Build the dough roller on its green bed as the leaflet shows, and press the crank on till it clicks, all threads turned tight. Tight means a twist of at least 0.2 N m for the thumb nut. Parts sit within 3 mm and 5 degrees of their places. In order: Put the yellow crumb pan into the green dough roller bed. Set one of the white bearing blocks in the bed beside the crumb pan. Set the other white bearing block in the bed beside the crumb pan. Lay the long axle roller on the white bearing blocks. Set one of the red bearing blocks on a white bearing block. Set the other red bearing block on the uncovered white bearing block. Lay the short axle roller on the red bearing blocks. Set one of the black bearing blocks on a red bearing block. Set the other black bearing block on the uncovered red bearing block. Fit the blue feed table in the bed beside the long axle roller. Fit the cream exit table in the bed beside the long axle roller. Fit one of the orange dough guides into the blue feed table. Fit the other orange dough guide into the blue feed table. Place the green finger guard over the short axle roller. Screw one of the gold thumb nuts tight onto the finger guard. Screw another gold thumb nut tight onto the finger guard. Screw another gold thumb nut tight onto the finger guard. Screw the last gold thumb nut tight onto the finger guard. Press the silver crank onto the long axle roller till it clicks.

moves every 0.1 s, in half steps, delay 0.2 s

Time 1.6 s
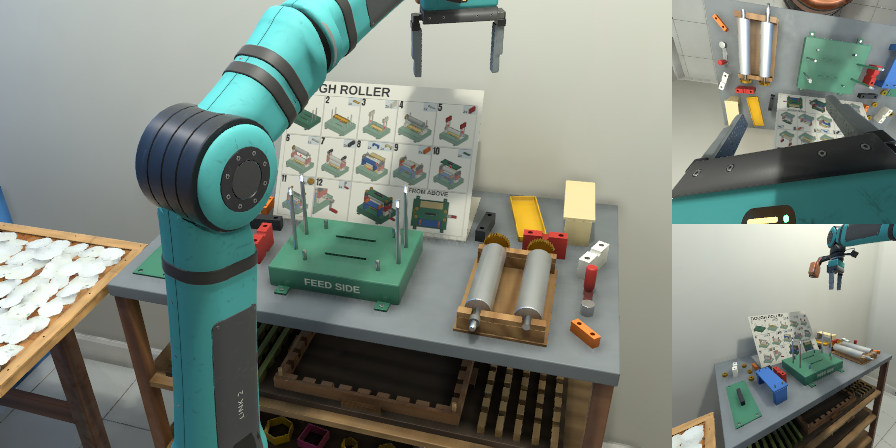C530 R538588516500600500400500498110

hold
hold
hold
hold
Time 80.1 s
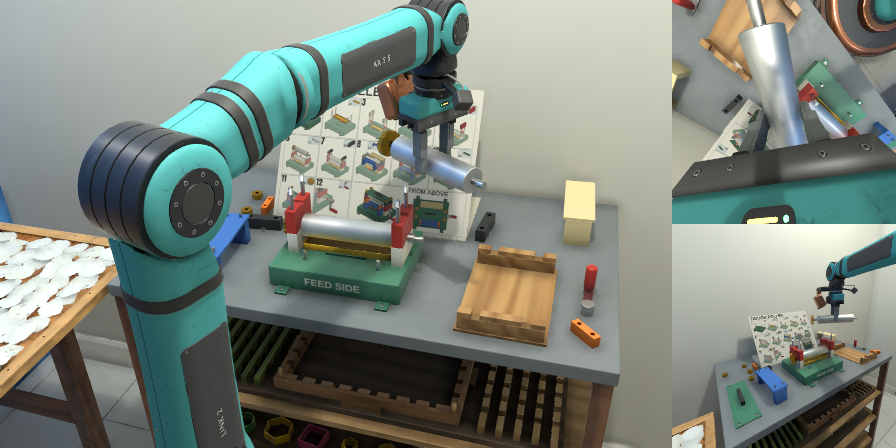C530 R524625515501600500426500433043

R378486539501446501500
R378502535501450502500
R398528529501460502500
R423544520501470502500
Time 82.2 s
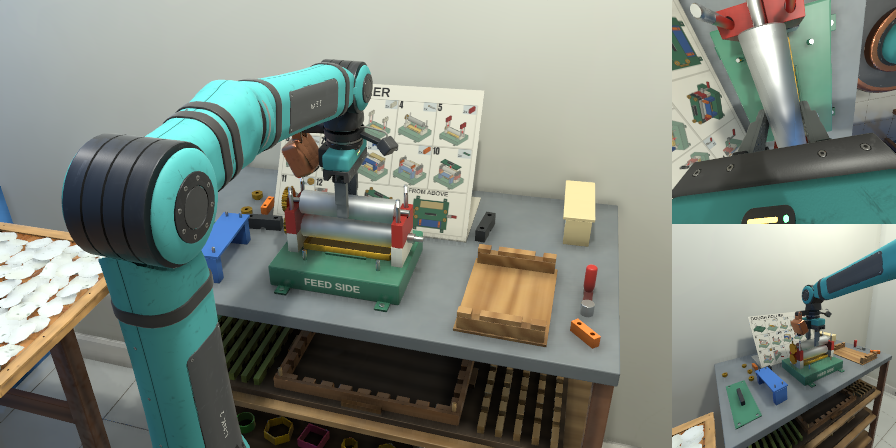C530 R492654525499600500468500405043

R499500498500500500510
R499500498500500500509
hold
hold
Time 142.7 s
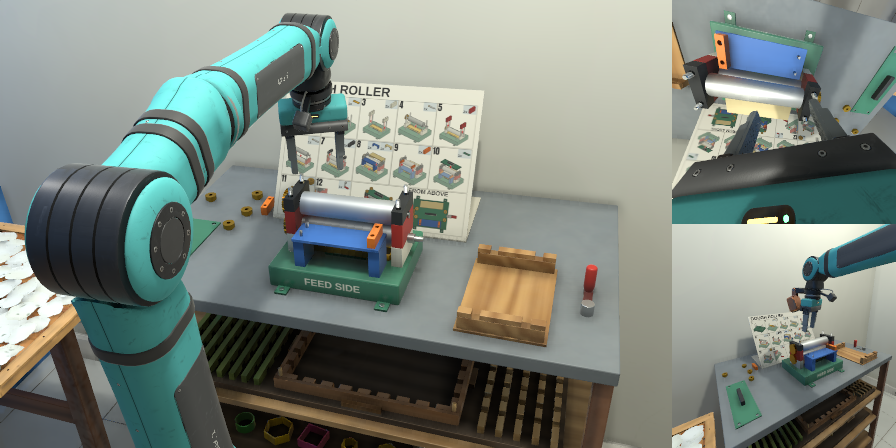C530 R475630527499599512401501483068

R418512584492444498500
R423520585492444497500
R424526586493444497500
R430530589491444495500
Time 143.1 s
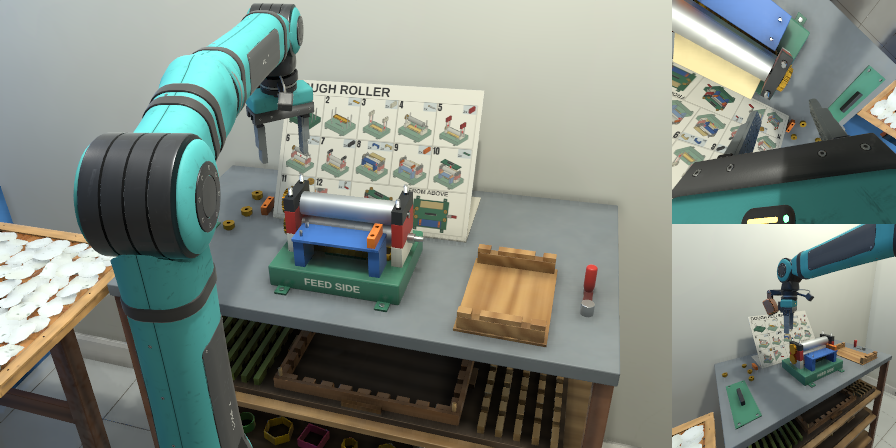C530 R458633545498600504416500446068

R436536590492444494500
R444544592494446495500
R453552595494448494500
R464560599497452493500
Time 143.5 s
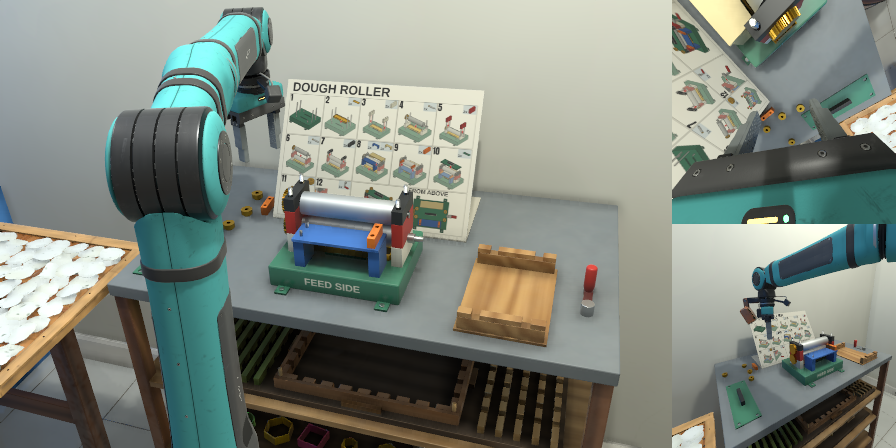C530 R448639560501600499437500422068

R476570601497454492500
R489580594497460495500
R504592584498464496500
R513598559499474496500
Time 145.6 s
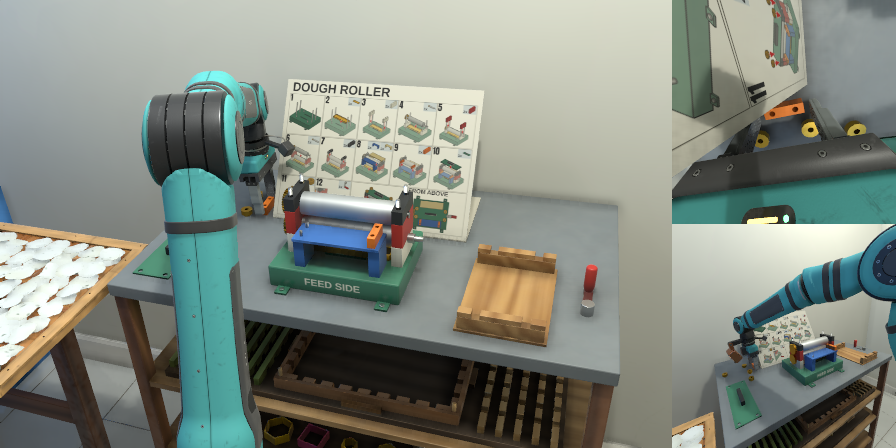C530 R446682587508600498474500403068

hold
hold
hold
hold
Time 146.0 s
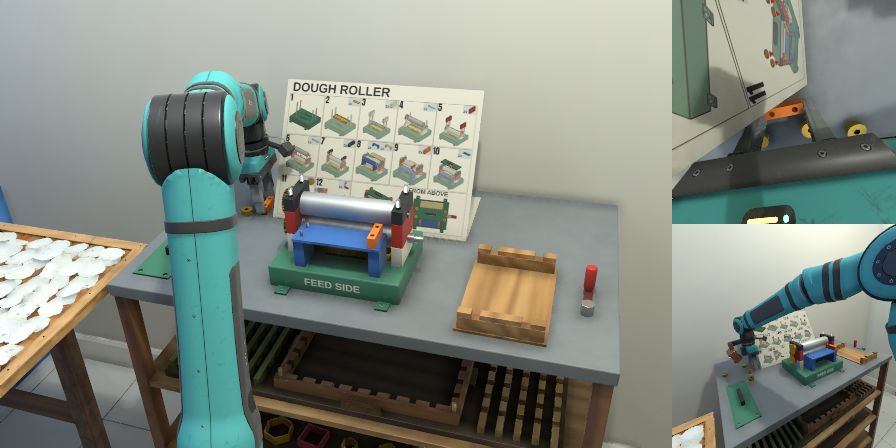C530 R446682587508600498474500403051

hold
R502484499
R499466496
R487440483
R474422464500502500500
R471424431502506499500
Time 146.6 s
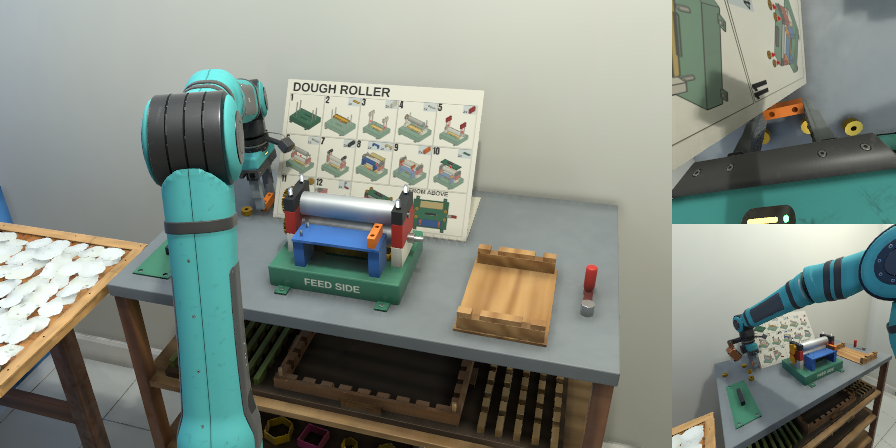C530 R445677586508600498474500403051

R480444404500510500500
R509482393501510502500
R537518401499508502500
R547548430
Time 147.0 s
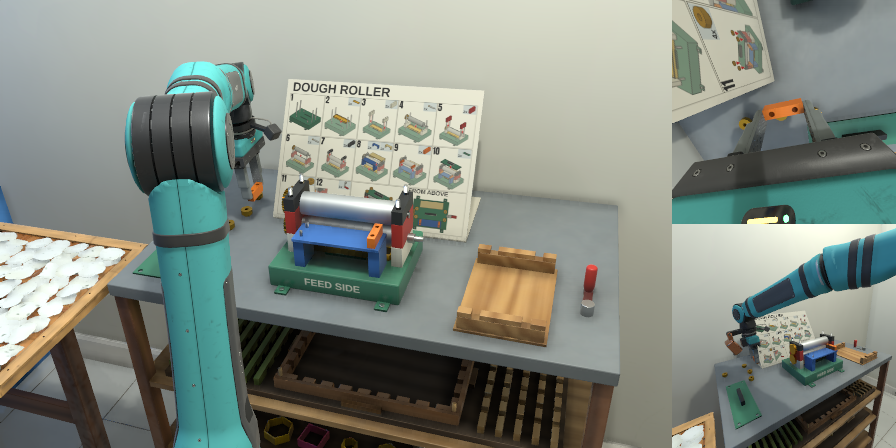C530 R442667571508600498469501405051

R539558458
R521550482
R508534493
R501516497
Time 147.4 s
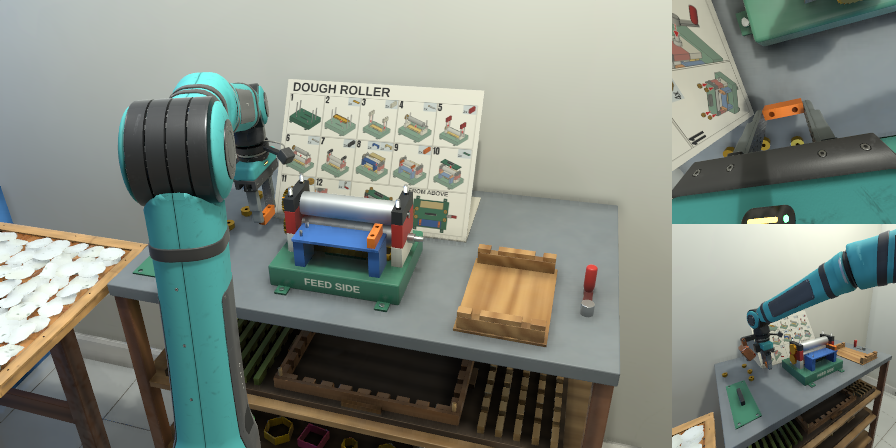C530 R449676561507600497468500405051

hold
hold
hold
R502504499501502497500
R502512499
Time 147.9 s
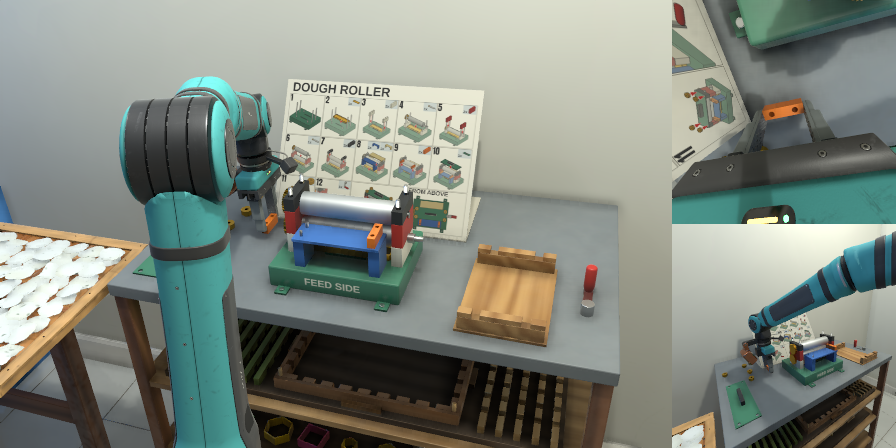C530 R449679561507600497468500405051

R502518499
R499516498
hold
hold
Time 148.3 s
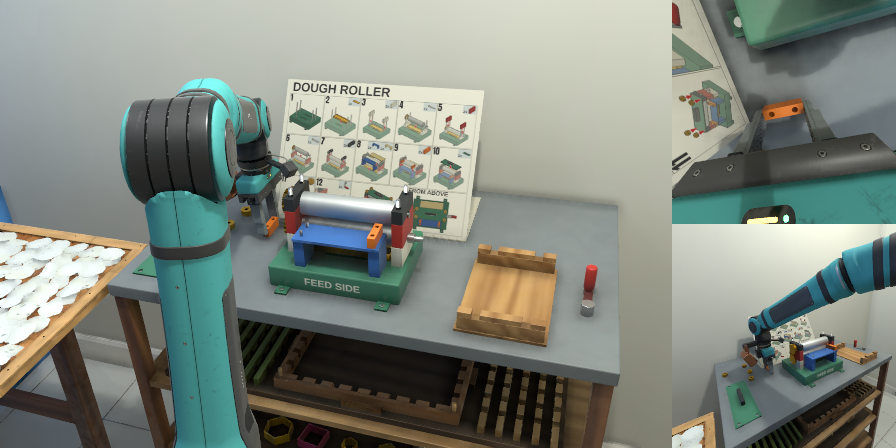C530 R450682561509600498467501406051

hold
R501498497500500500510
R501498497500500500508
hold
R500498500
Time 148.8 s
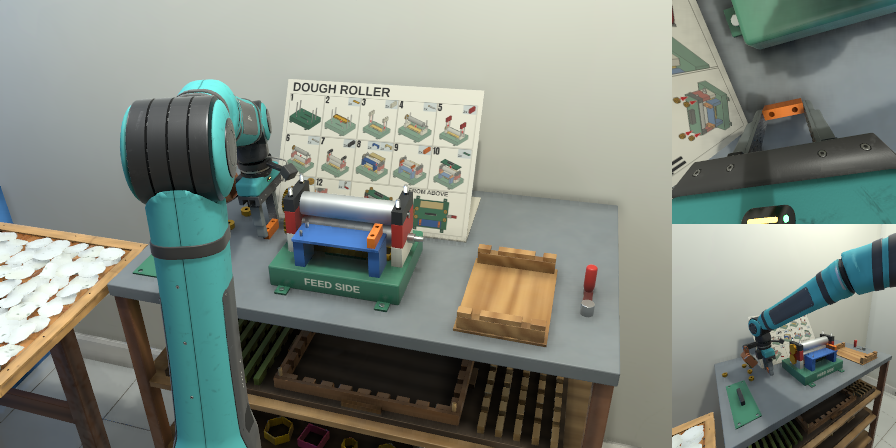C530 R450682561508600498467500406061

R500496500
R497480499
R496460499500504500500
R489438504501520504500
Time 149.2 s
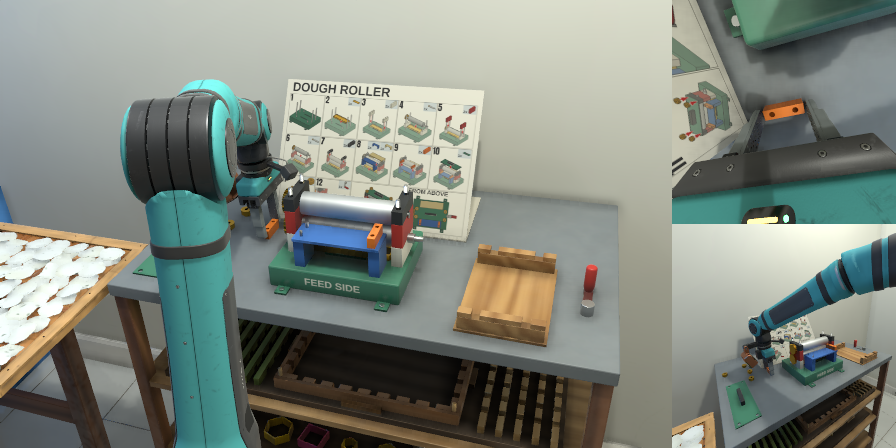C530 R450682561508600497467500406059

R483428511503542508500
R477428513506564510500
R479436512509580513500
R488444503513588513500
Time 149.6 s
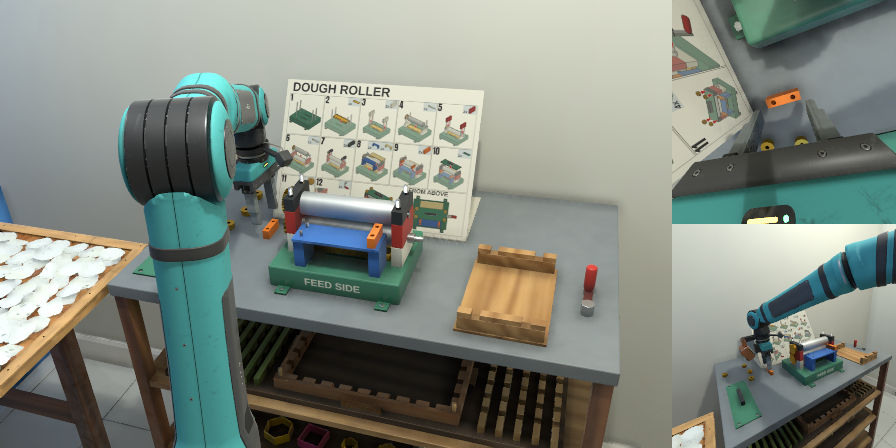C530 R447670563504600498446500416059

R498452489515590511471
R510470477516592509500
R521494471516592508500
R524522480515590505500
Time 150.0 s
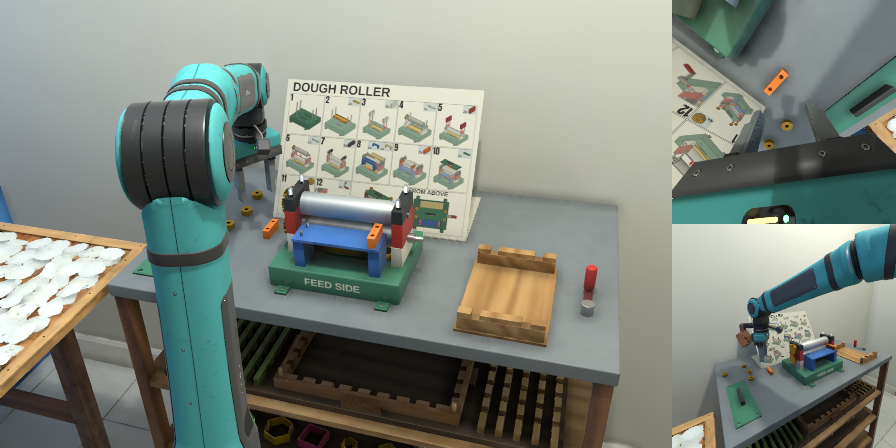C530 R445661563498600505412501453036

R522542489516586502500
R516550502514576498500
R510548506512562498500
R505538507508540497500
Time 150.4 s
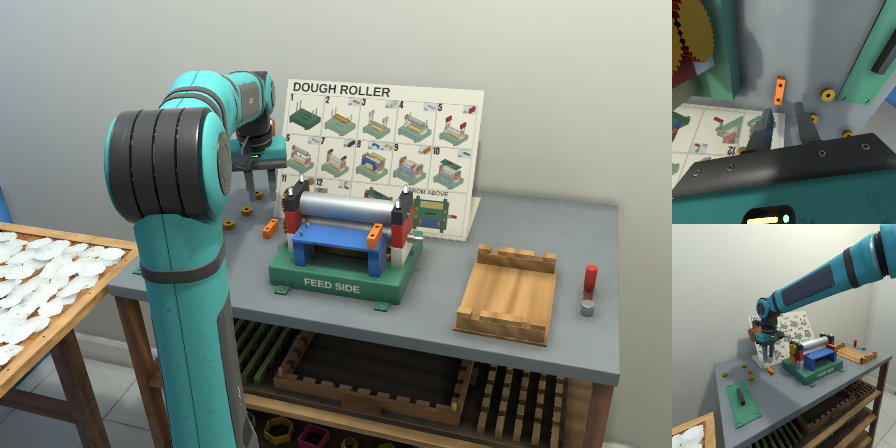C530 R450666560501599516400500508030

R503530503506520499500
R502516501504508499500
hold
hold
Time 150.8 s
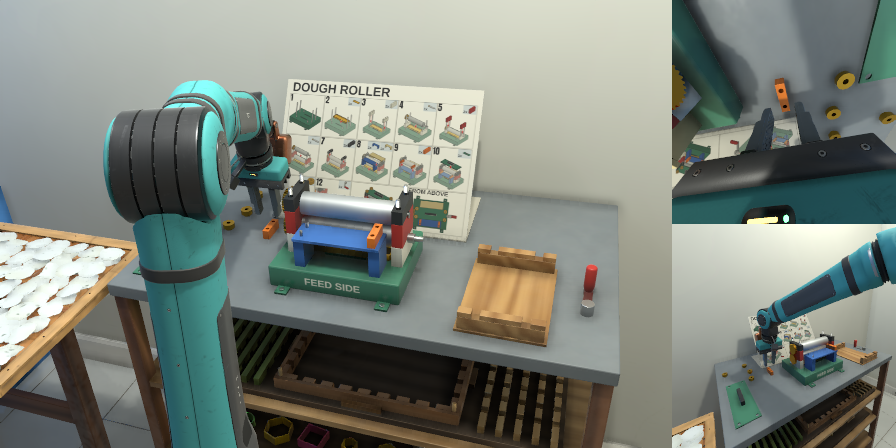C530 R451674561506598520405500532030

hold
R501508502
R501520504
R502532506498500501500
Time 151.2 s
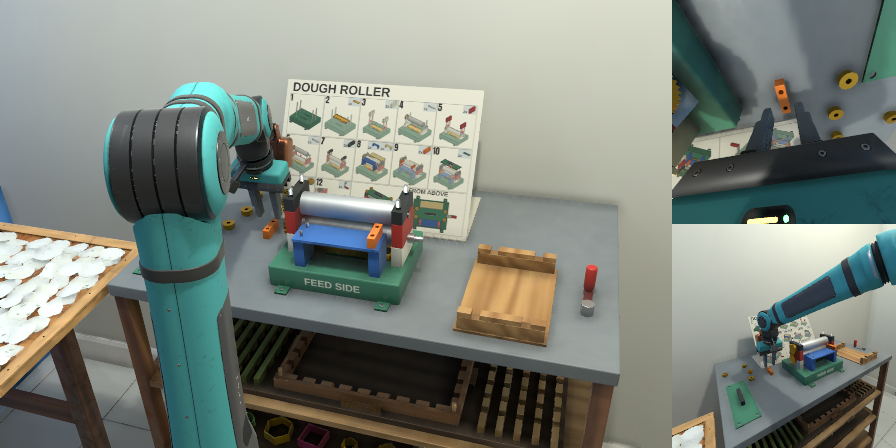C530 R451674561507598520406500533030

R503536508
R502532506
R501522504
R501510502
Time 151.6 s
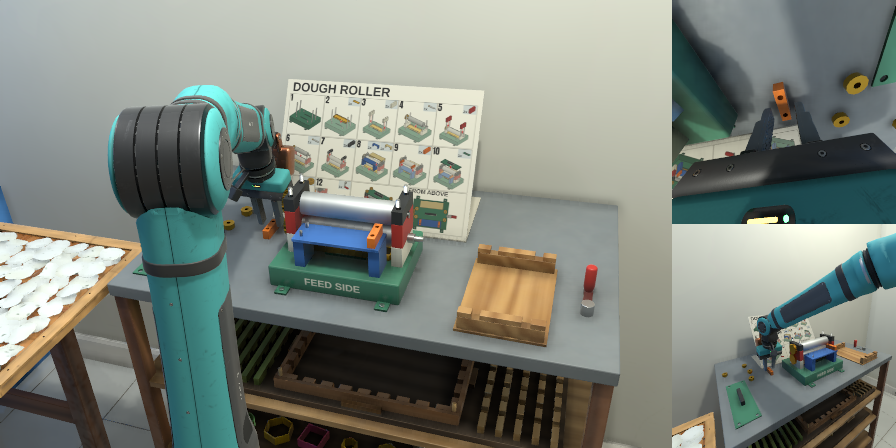C530 R451682563507598519406500533030

hold
R499498498
R499496498500500500470
hold
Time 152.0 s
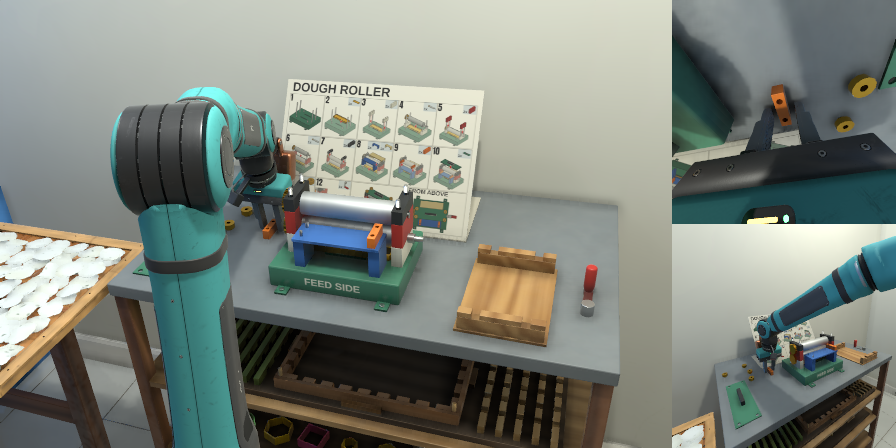C530 R451683563507598519406500533030

R499498498
hold
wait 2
R501484497
R501464497
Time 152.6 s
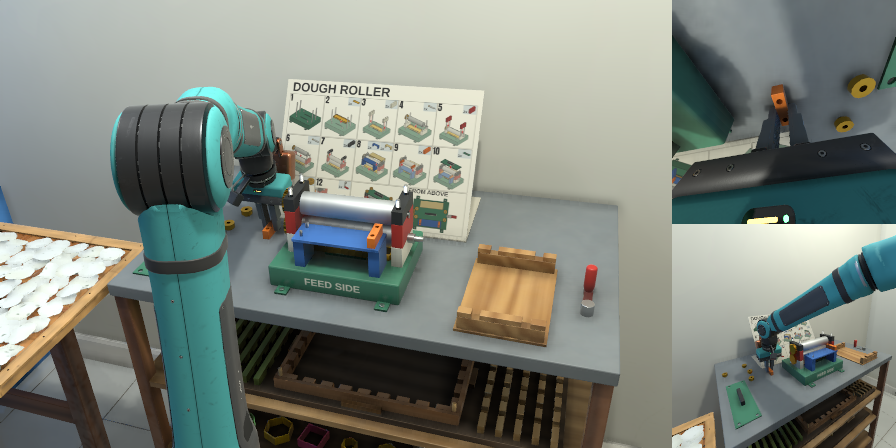C530 R451682563507598519406500533013

R502428493
R504398486
R510378469
R519372451
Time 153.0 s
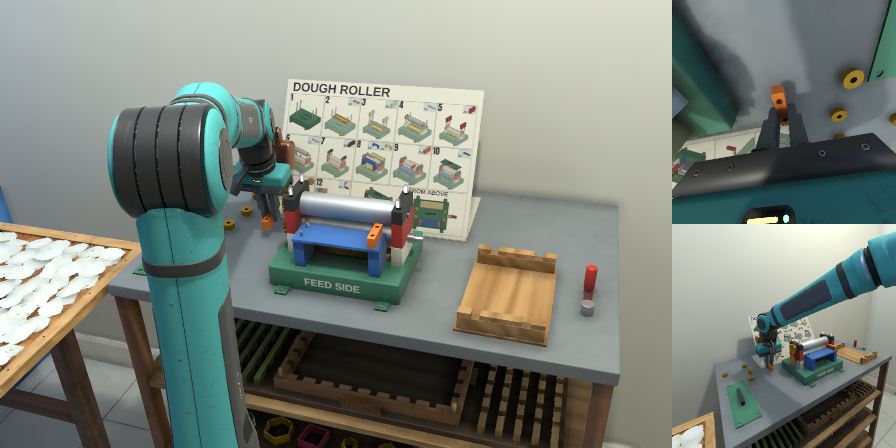C530 R452672562507598519406500533013

R526374436
R531380426
R537386417
R540392412
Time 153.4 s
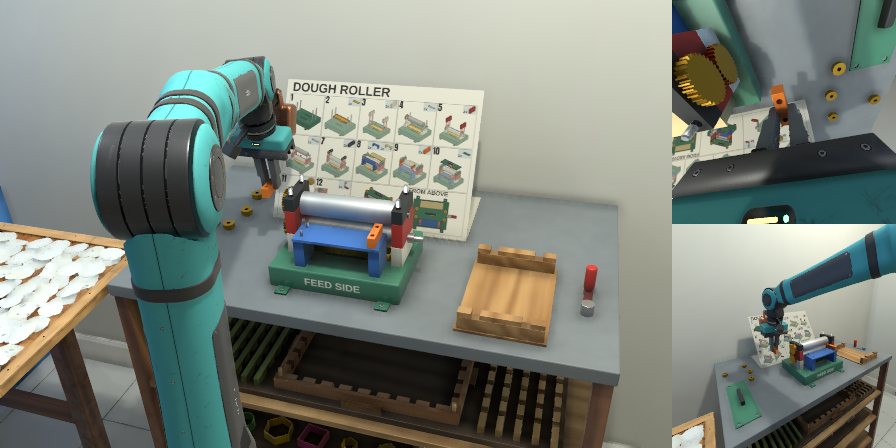C530 R457646550506598519406500533013

R546402406501500497500
R552414399
R557448389
R556488392
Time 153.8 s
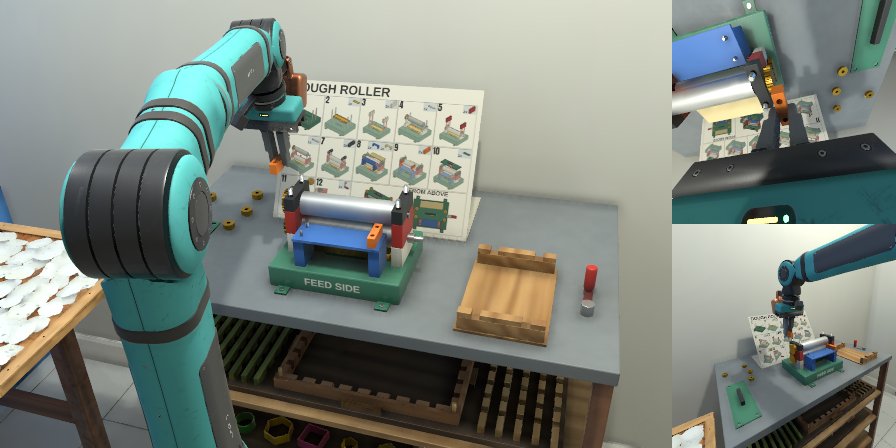C530 R464630535507598520405500533013

R540548421
R521592457
R507610485
R502596495
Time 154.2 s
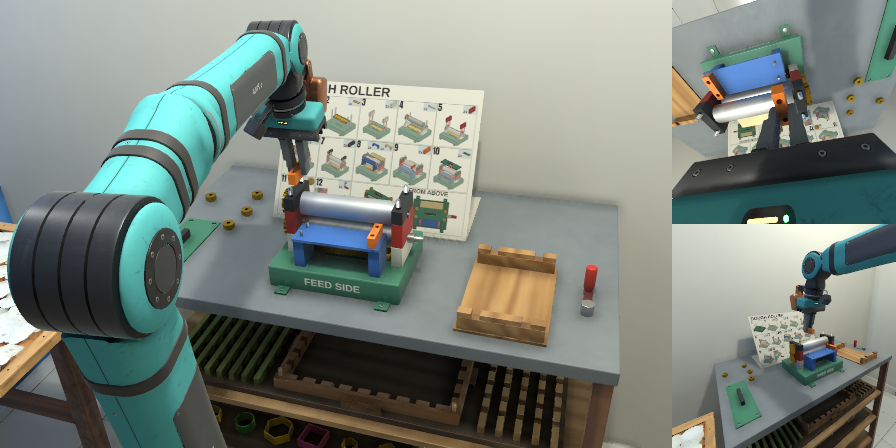C530 R473638519507598520406500533013

R501566496
R499540496
R499518498
hold
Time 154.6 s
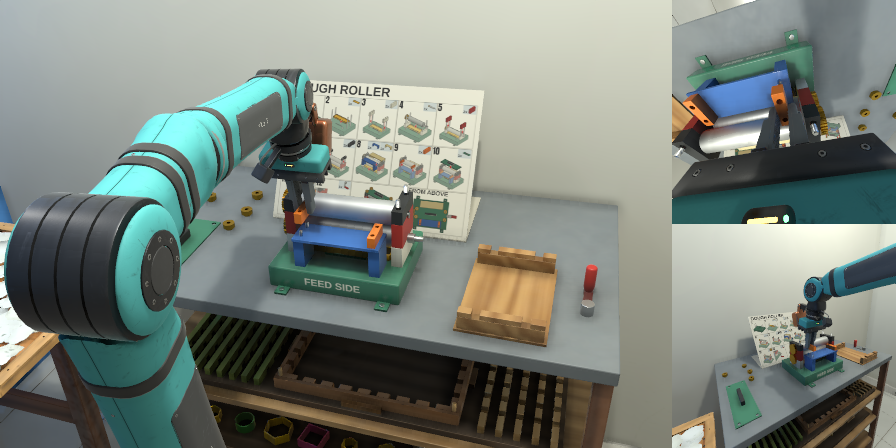C530 R473650519507598520406500533013

hold
R499498498
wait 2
R499502496501498502500
R497506497
R497510497
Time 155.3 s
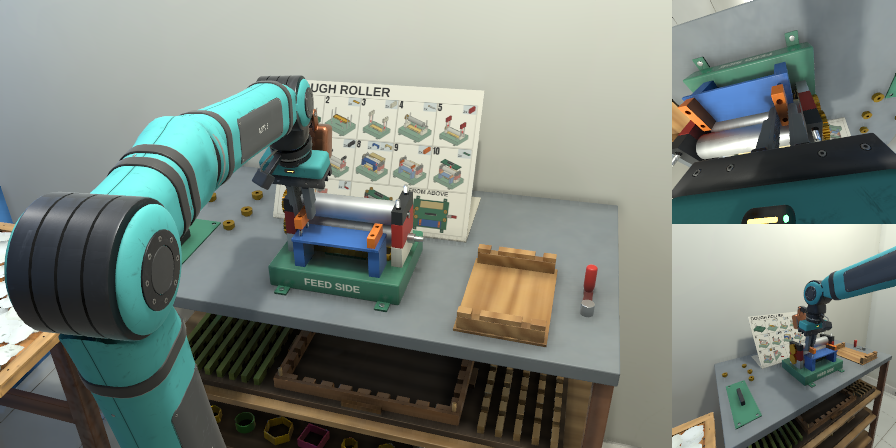C530 R473651519507598520405500533013

R499510498500498500500
R499510498
R499508498
R499508498
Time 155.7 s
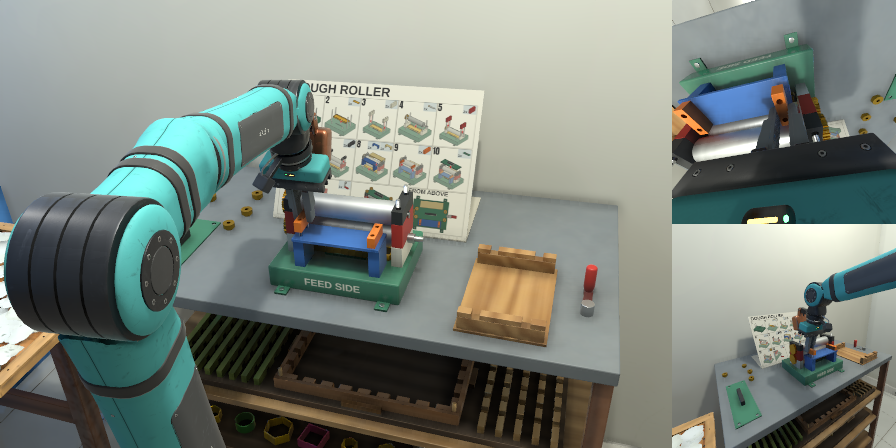C530 R472653519506598520405500531013

R501508497
R501510497
R499508498
R499506498
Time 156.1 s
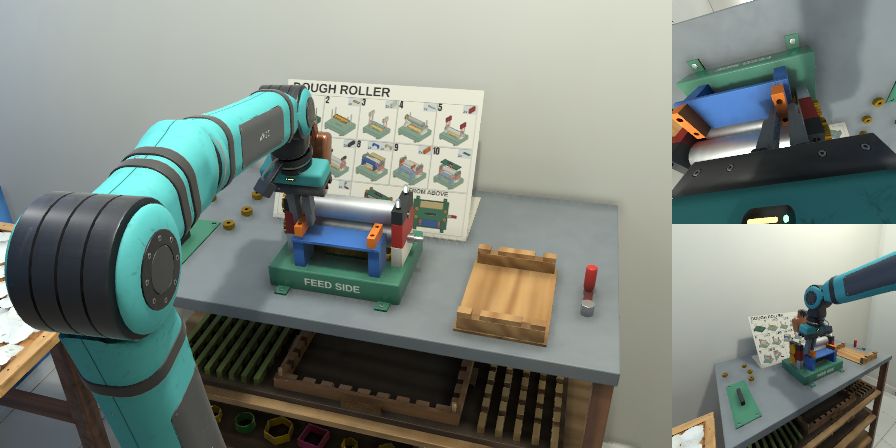C530 R472655519506598520405500531013

hold
hold
R499498498
hold
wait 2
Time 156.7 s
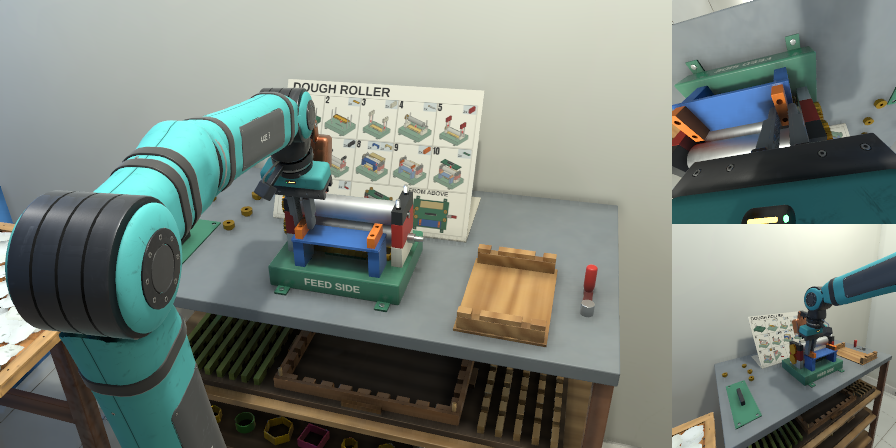C530 R472656519506598520405500531013

R499498498500500500510
R499498498500500500508
hold
hold
R499492496
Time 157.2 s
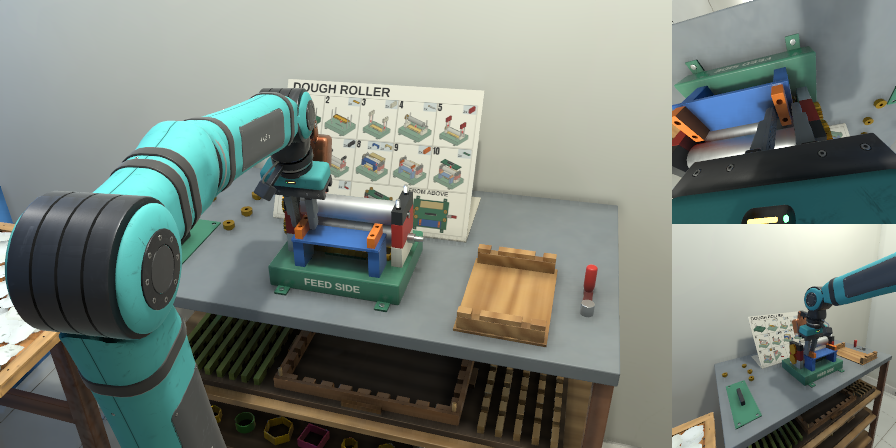C530 R472656519506598520405500531021

R497480490
R487458481
R466430473
R436422479496500501500
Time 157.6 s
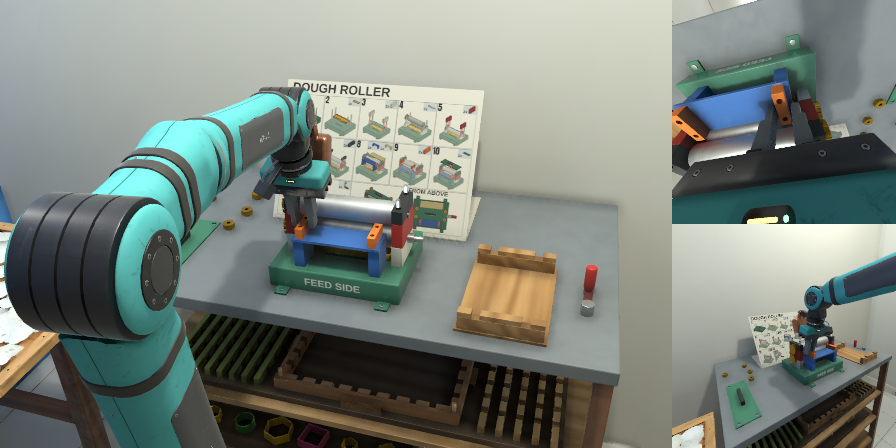C530 R472654518506598520405500531021

R399448506494502502500
R375484537490502503509
R363514558489500504500
R365528569487500506500
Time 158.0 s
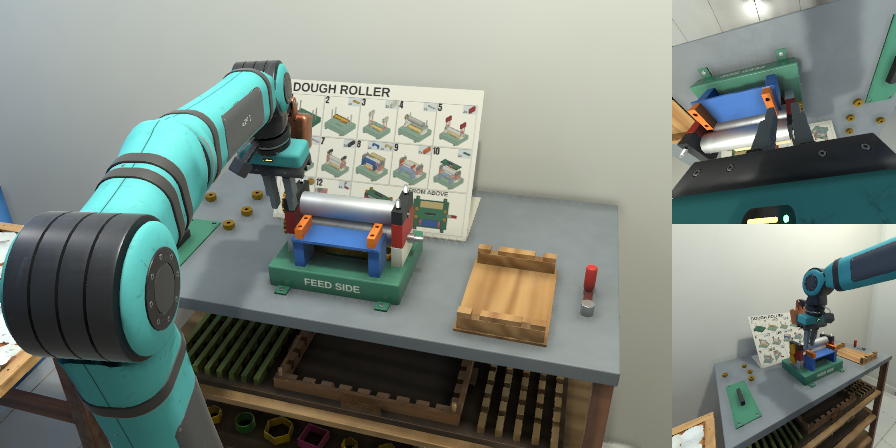C530 R459643516506598518405500532021

R369538574485500507500
R374542578485502507500
R378548581485502507500
R382556580487502506500
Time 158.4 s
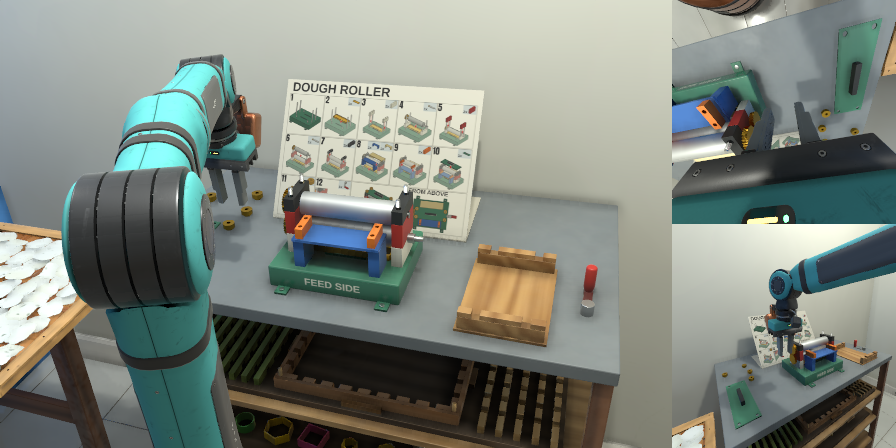C530 R434648529504599509405500532030

R386566580489500506500
R400574571493500505500
R424580556495500504500
R449576537
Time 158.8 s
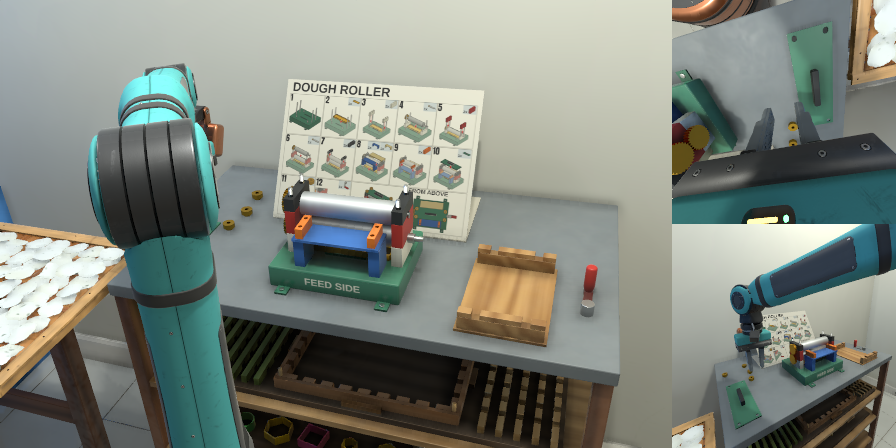C530 R410661546501600501405500533030

R474560517
R491538505
R500516500
hold
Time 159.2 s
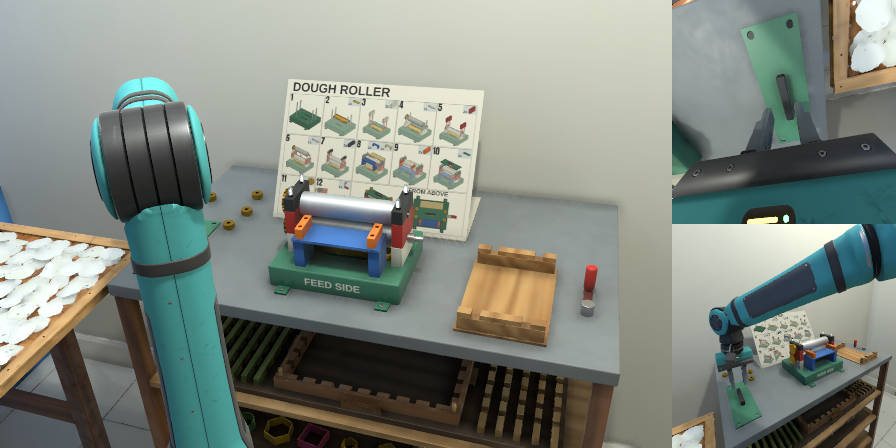C530 R404672551500600499405500533030

hold
hold
R502510499
R502522499
R502536499
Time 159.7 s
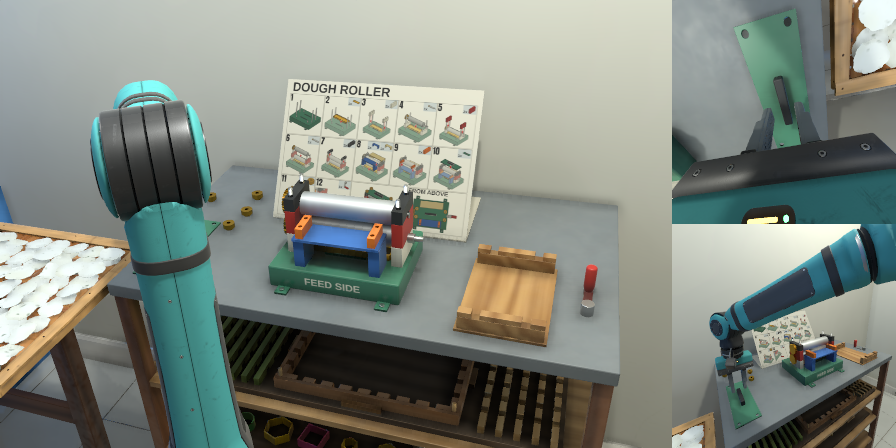C530 R404673551500600500406500533030

R499540498
R501536497499500498500
R501524497
R501512497
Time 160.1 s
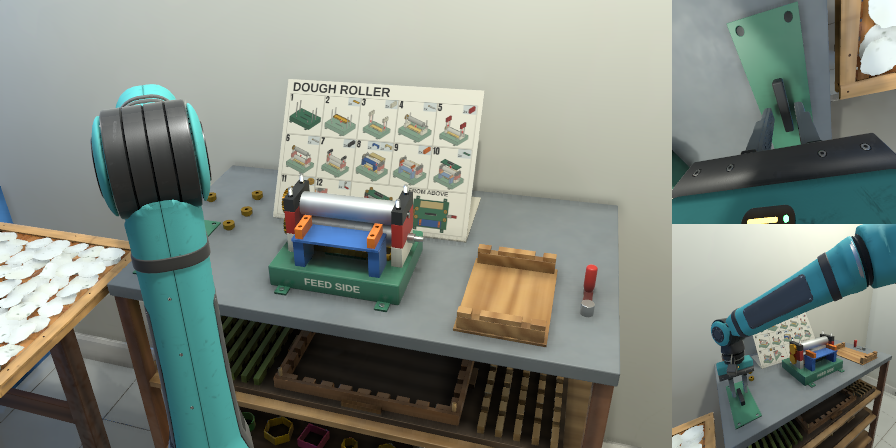C530 R404680551500600500406500533030

hold
hold
R500496500502500499470
hold
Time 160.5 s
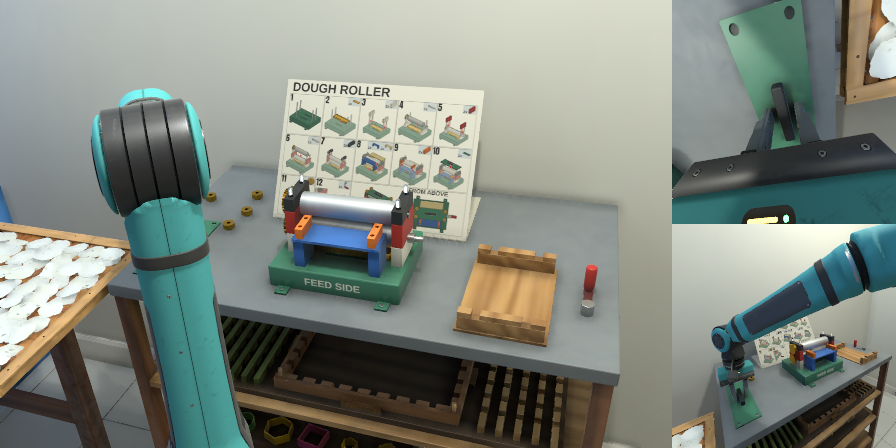C530 R404683551500600499406501533030

hold
hold
hold
hold
hold
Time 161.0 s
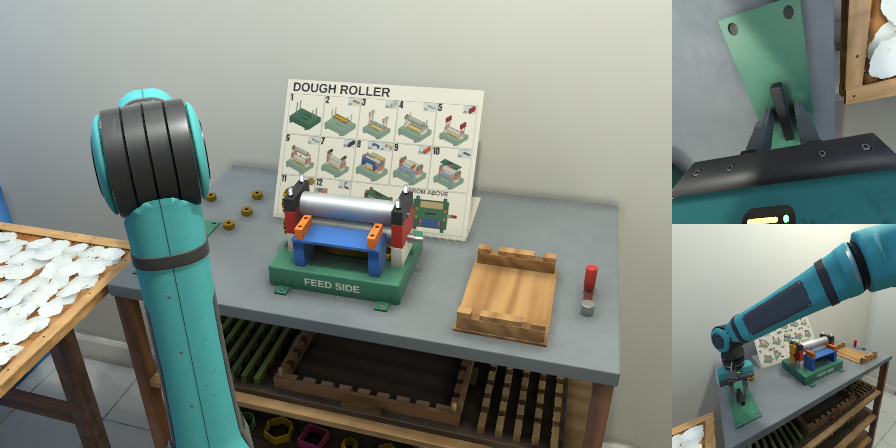C530 R404683551501600500405501533022

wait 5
R504498499
hold
hold
hold
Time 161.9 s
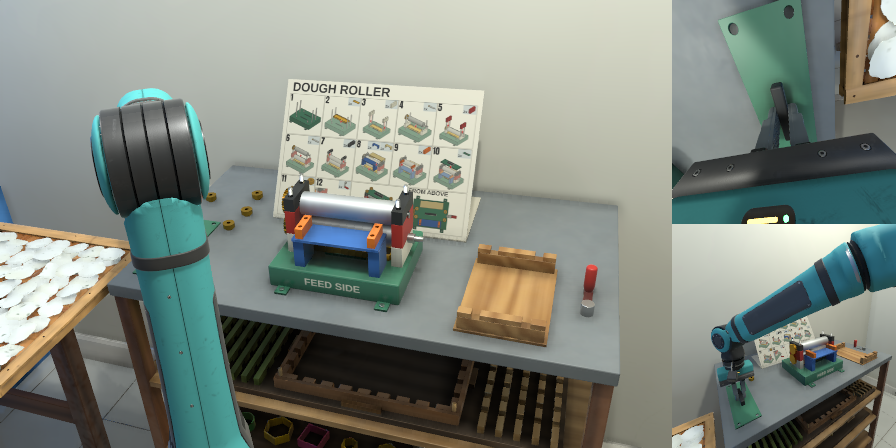C530 R404683551501600500405501533013

R501480497
R503458497500498500500
R516424492501488502500
R533398486501478502500
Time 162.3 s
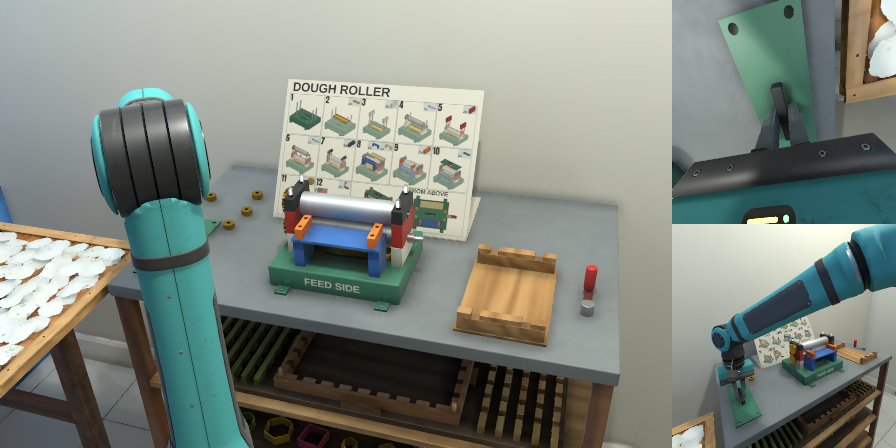C530 R404678551501600500405501532013

R556386478500466500500
R571386472500458500500
R583396468500452500500
R588404466500450500500
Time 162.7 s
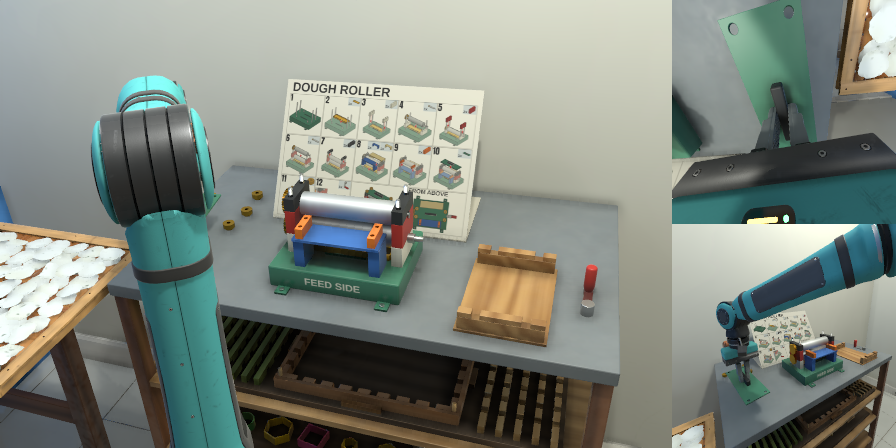C530 R413661548500600500401500513013

R590412463500446500500
R591416465498444498500
R595422465498444498500
R597426468500442498500
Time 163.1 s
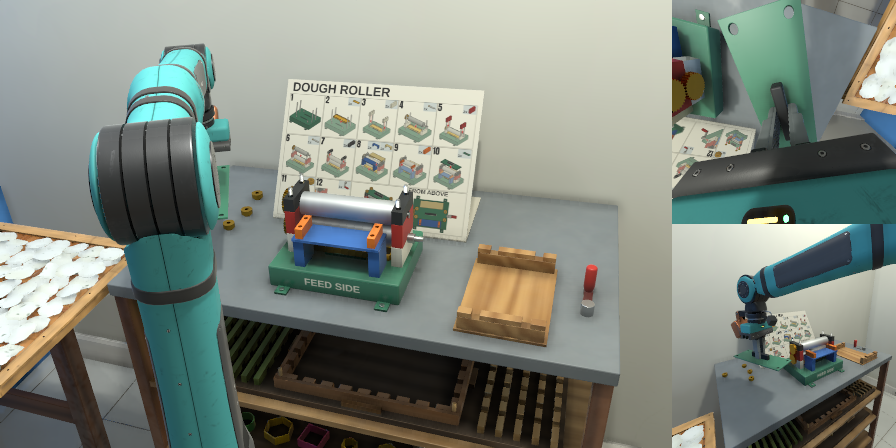C530 R431642541500600500403500474013

R603434467500442500500
R607440467500442500500
R613450468498444499500
R617458470498444499500
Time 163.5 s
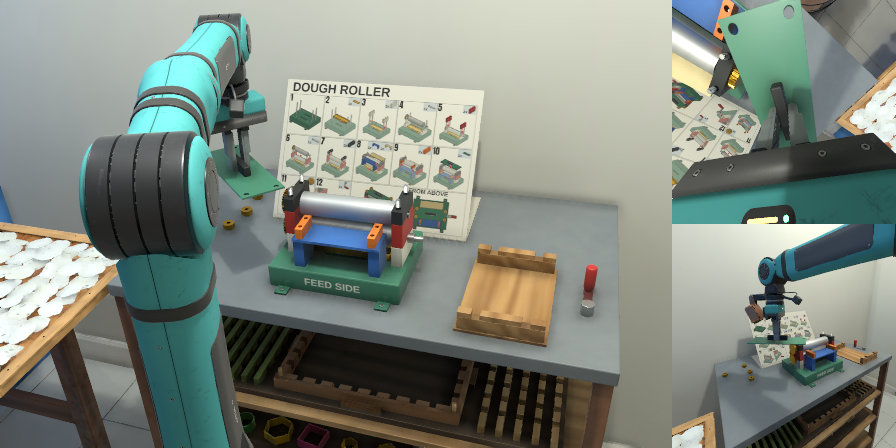C530 R451631535499600500420500440013

R621470469498446499500
R626478469500448497500
R627494468500452497500
R624510470499456498500
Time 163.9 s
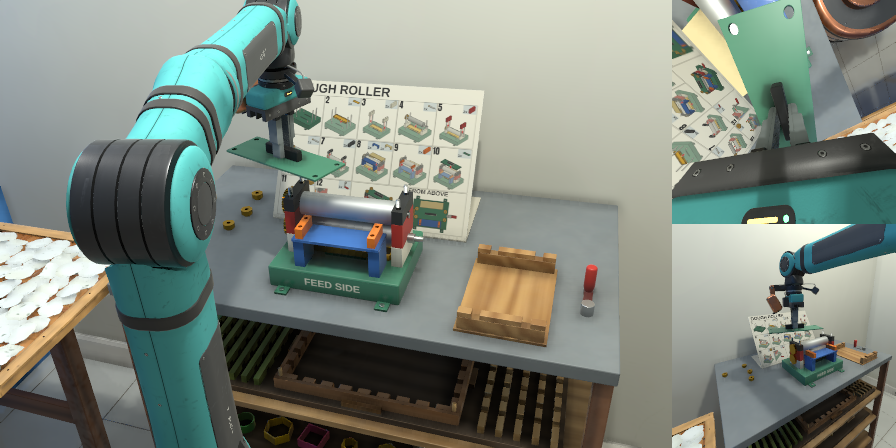C530 R470626530499600500442499419013

R602532476500464500500
R577548483500472500500
R543550488499484498500
R517540495499492498500
